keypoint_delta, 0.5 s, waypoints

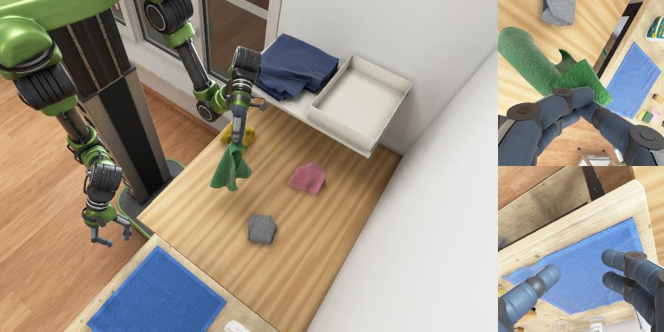R -372 1010 326, 24 91 -34, 86 -4 51, 37, tips 0 -27 146, 12 27 146, -12 27 146. L 2 815 597, -6 87 -49, -13 -49 -86, 0, tips 0 4 145, 12 3 144, -12 -7 148. Base. Camera 1241, 4 85 52, 100 -5 0

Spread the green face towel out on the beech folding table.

R500500500t500500500i500500500m500500500 L500500500t500471481i500517490m500530483 B500500500
